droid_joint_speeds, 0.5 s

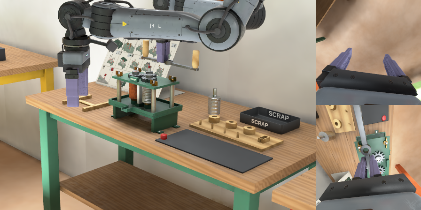R joints 5 1 45 92 -24 -96 18, 366 -502 263, 1 0 -100, 62 79 0, 14. L joints 20 -4 -12 76 1 -96 11, 536 139 293, 0 0 -100, 0 100 0, 94. Torso joints 756. Camera 230 1414 673, 8 -95 -29, -100 -9 2

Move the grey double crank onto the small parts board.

[-0.60, -0.42, -0.07, 0.47, -0.02, 0.27, 0.07, 1.00, 0.00, 0.00, 0.00, 0.00, 0.00, 0.00, 0.00, 0.00, 0.000]
